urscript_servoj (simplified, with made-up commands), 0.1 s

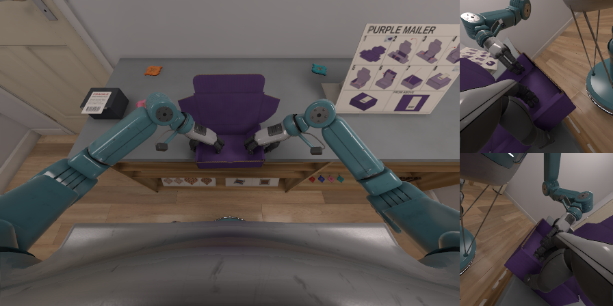R joints 32 33 -33 110 75 -78 -49, 408 -102 798, 1 14 -99, -2 99 14, 31, tips 15 26 124, 21 72 124, 4 74 125. L joints 45 32 -50 107 65 -77 -36, 421 86 781, 1 8 -100, -2 100 8, 65, tips 15 -7 124, 21 -87 125, 4 -87 125. Torso joints 247. Base. Head 0 63. Camera 154 0 1281, 45 0 -89, 0 -100 0
right: servoj([0.5643, 0.5734, -0.5681, 1.9190, 1.3118, -1.3645, -0.8633])
right: rq_move(172)
right: set_thumb([0.015, 0.026, 0.124])
right: set_index([0.021, 0.072, 0.124])
right: set_middle([0.004, 0.074, 0.125])
left: servoj([0.7819, 0.5561, -0.8661, 1.8735, 1.1427, -1.3504, -0.6205])
left: rq_move(81)
left: set_thumb([0.015, -0.007, 0.124])
left: set_index([0.021, -0.087, 0.125])
left: set_middle([0.004, -0.087, 0.125])
set_torso([0.247])
set_base([0.000, 0.000, 0.0000])
set_head([-0.0004, 1.1012])

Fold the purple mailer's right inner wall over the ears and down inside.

right: servoj([0.5727, 0.5710, -0.5788, 1.9154, 1.2972, -1.3722, -0.8550])
right: rq_move(186)
right: set_thumb([0.015, 0.029, 0.124])
right: set_index([0.021, 0.068, 0.124])
right: set_middle([0.004, 0.072, 0.125])
left: servoj([0.7831, 0.5493, -0.8865, 1.8555, 1.1169, -1.3617, -0.6184])
left: rq_move(79)
left: set_index([0.021, -0.085, 0.126])
left: set_middle([0.004, -0.091, 0.127])
